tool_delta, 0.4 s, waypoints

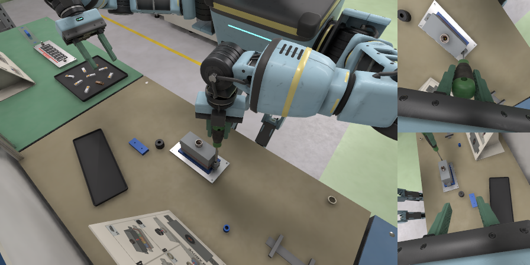R -271 339 529, 46 75 -47, -71 -1 -70, 49. L 48 452 358, 2 100 0, 98 -2 -17, 33. Base. Camera 1504, -1 78 62, 100 1 0

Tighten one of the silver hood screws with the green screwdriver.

R501500500500500500500 L499502500501500604468 B501500500
